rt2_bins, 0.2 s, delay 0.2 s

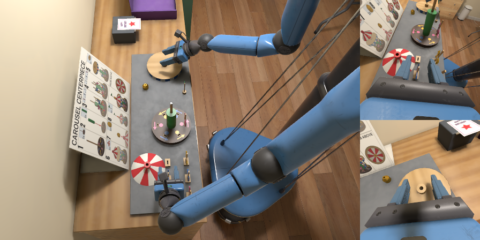R 492 -362 82, 80 -18 -58, -22 -98 0, 56. L 508 199 130, -1 -83 -56, -100 1 0, 44. Base. Camera 515 499 1090, -6 -46 -88, -100 8 3

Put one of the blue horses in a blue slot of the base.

0 128 128 128 128 128 128 104 127 128 119 128 128 128 213 128 128 128
